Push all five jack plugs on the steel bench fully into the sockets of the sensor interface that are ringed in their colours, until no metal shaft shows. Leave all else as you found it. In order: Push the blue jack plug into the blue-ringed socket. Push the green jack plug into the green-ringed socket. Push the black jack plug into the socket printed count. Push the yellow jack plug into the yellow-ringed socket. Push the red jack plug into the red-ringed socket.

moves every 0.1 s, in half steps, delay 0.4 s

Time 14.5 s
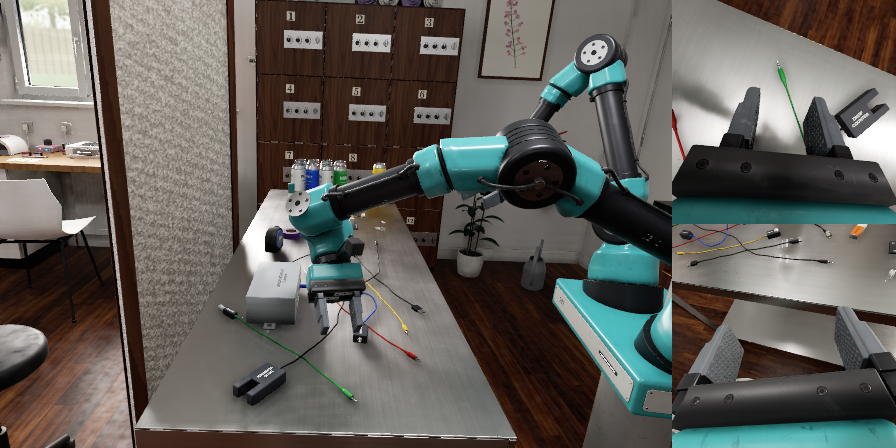C517 R607581581415538464461500592094 L506600417518564425403500476046

L508520467498470499500
L506524475500478500500
L503522488500488500500
L501512494
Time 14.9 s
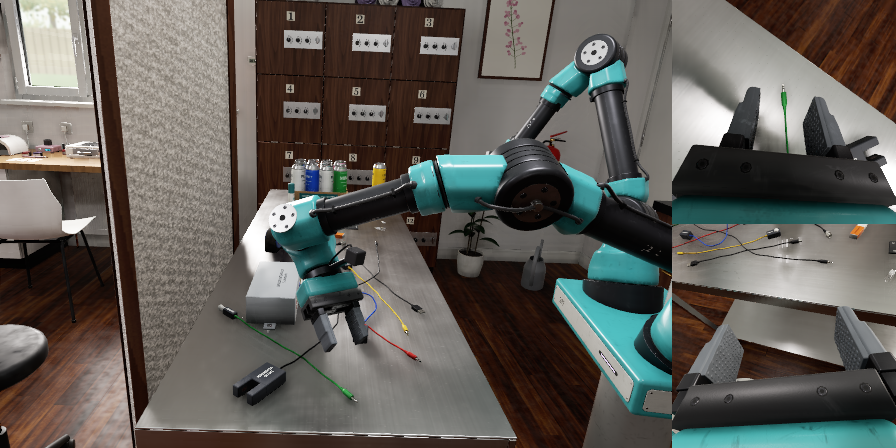C517 R607581581415538464461500592094 L508601408538563432413500451046

hold
hold
hold
L498518503500502500471
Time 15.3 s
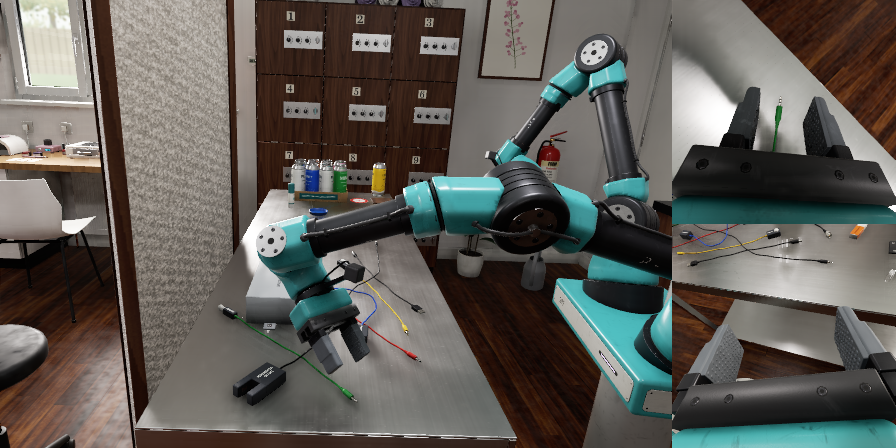C517 R607581581415538464461500592094 L509605403549562439422500437046

L497536505
L497540505500502500500
L499532502500502500500
L499528502
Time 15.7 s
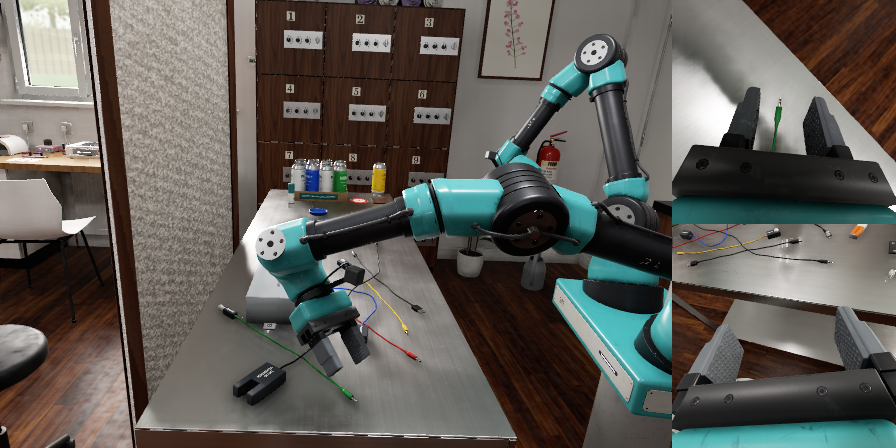C517 R607581581415538464461500592094 L509606402549562439422500437045

L500524500
L500514500
hold
L500502500500500500483
